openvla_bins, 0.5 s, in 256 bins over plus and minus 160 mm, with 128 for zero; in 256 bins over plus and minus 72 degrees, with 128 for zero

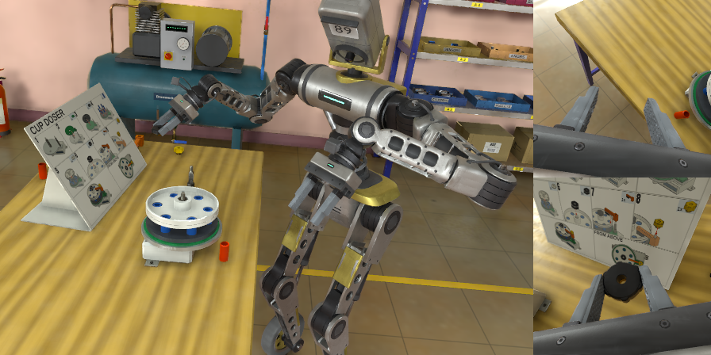R -337 -156 1601, -75 65 -9, -47 -43 77, 45. L 82 71 1058, -60 80 -6, -61 -40 69, 60. Base. Camera 761, 9 -89 -44

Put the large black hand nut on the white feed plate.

165 149 40 129 115 122 82 128 128 128 128 128 128 140 128 128 128
